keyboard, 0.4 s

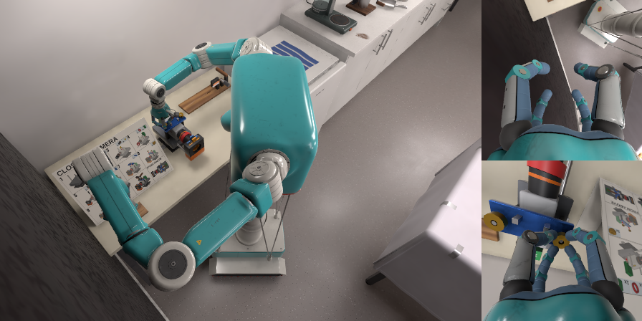R -311 1072 920, 1 100 0, -95 1 -32, 20, tips 0 -18 123, 17 0 123, 0 15 122, -16 0 122. L -311 803 372, 0 100 0, 28 0 96, 53, tips 0 33 123, 33 0 123, 0 -33 123, -33 0 123. Base. Camera 2064, 4 83 56, 100 -4 0

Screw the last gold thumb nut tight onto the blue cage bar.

R> i1 e47 x15 L> x1
